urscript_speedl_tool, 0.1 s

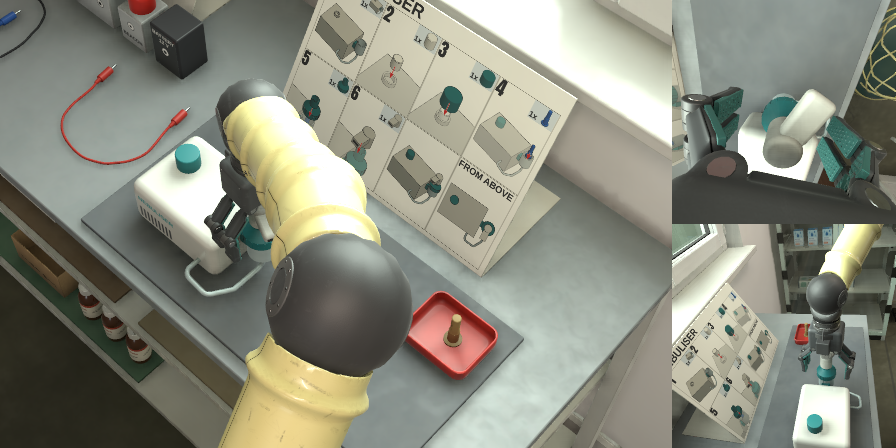R -86 1247 856, 0 100 0, -77 0 -63, 102. Camera 1366, 1 82 57, 100 -1 0

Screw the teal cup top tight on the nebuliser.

speedl(in_tool([0.029, 0.012, 0.006, 0.00, 0.00, -1.96]), a=5)
rq_move(22)
